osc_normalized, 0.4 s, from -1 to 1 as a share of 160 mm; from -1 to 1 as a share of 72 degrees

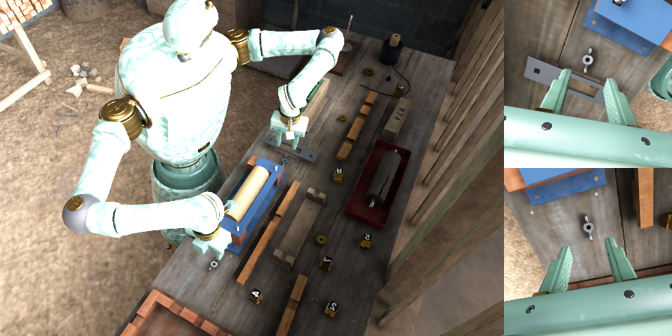R 535 -301 905, 0 0 -100, 98 21 0, 43. L 442 134 903, 0 0 -100, -90 -43 0, 43. Base. Camera 899 -533 1833, -41 44 -80, 74 68 0

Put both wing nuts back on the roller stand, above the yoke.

[-0.002, 0.001, -0.365, 0.001, -0.006, -0.007, 0.42, 0.005, 0.003, -0.367, 0.000, 0.000, 0.000, 0.42, 0.000, 0.000, 0.000]
